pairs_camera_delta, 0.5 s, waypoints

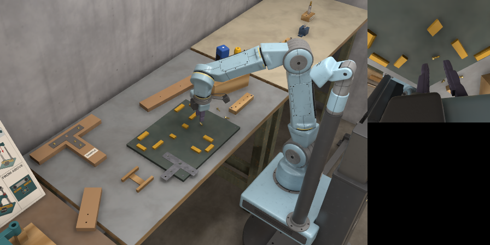R 68 -19 1613, -2 74 67, -35 -63 69, 27. Base. Camera 1107, 1 -75 -66

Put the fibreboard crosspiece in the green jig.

position x=+0 y=+0 z=+0 rotation rx=+0.1 ry=+0.0 rz=+0.0 | base forward=-1 left=+92 turn_left=+0.0
